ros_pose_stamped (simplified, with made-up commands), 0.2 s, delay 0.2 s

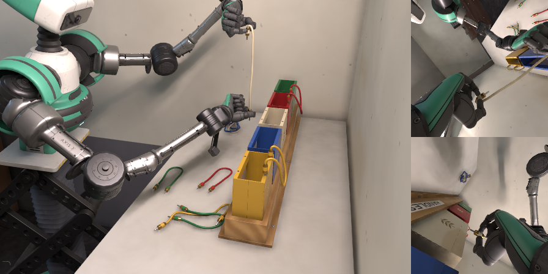R 640 97 191, 89 44 -7, -45 89 -2, 0, tips 18 36 105, 19 56 108, 7 45 63, -10 43 56, -22 42 51. L 619 93 444, 71 -68 -18, 71 70 13, 0, tips 18 -35 106, 19 -56 107, 6 -45 63, -10 -43 56, -22 -42 51. Base. Camera 588 -1080 641, -8 90 -42, 100 8 -1
right_pose: {position: {x: 0.6401, y: 0.0972, z: 0.1911}, orientation: {x: -0.174, y: 0.709, z: 0.149, w: 0.667}}
right_gripper: {position: 0.0000}
right_thumb: {thumb_x: 0.0175, thumb_y: 0.0356, thumb_z: 0.1050}
right_index: {index_x: 0.0190, index_y: 0.0561, index_z: 0.1079}
right_middle: {middle_x: 0.0066, middle_y: 0.0447, middle_z: 0.0629}
right_ring: {ring_x: -0.0101, ring_y: 0.0431, ring_z: 0.0559}
right_little: {little_x: -0.0221, little_y: 0.0422, little_z: 0.0509}
left_pose: {position: {x: 0.6193, y: 0.0934, z: 0.4438}, orientation: {x: 0.333, y: 0.691, z: -0.201, w: 0.609}}
left_gripper: {position: 0.0002}
left_thumb: {thumb_x: 0.0176, thumb_y: -0.0355, thumb_z: 0.1061}
left_index: {index_x: 0.0186, index_y: -0.0561, index_z: 0.1072}
left_middle: {middle_x: 0.0062, middle_y: -0.0452, middle_z: 0.0628}
left_ring: {ring_x: -0.0099, ring_y: -0.0431, ring_z: 0.0555}
left_little: {little_x: -0.0220, little_y: -0.0421, little_z: 0.0510}
base: {forward: 0.0000, left: 0.0000, turn_left: 0.000}

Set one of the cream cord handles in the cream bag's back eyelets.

right_pose: {position: {x: 0.6504, y: 0.0935, z: 0.2048}, orientation: {x: -0.144, y: 0.713, z: 0.126, w: 0.675}}
right_gripper: {position: 0.0001}
right_thumb: {thumb_x: 0.0195, thumb_y: 0.0472, thumb_z: 0.0996}
right_index: {index_x: 0.0210, index_y: 0.0436, index_z: 0.1006}
right_middle: {middle_x: 0.0066, middle_y: 0.0447, middle_z: 0.0628}
right_ring: {ring_x: -0.0103, ring_y: 0.0433, ring_z: 0.0558}
right_little: {little_x: -0.0218, little_y: 0.0422, little_z: 0.0508}
left_pose: {position: {x: 0.6442, y: 0.1085, z: 0.4410}, orientation: {x: 0.303, y: 0.699, z: -0.181, w: 0.622}}
left_gripper: {position: 0.0000}
left_thumb: {thumb_x: 0.0192, thumb_y: -0.0474, thumb_z: 0.1002}
left_index: {index_x: 0.0216, index_y: -0.0439, index_z: 0.0996}
left_middle: {middle_x: 0.0062, middle_y: -0.0445, middle_z: 0.0636}
left_ring: {ring_x: -0.0100, ring_y: -0.0433, ring_z: 0.0552}
left_little: {little_x: -0.0213, little_y: -0.0412, little_z: 0.0517}
base: {forward: 0.0000, left: -0.0001, turn_left: 0.000}
